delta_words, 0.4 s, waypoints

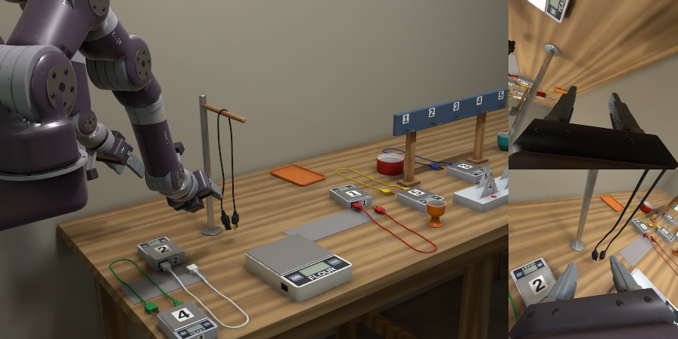R -136 540 1298, 26 57 78, 91 -42 1, 60. L -333 509 1440, 33 74 59, -87 0 48, 60. Base. Camera 698, -1 34 94, 100 4 0

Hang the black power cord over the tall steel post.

done
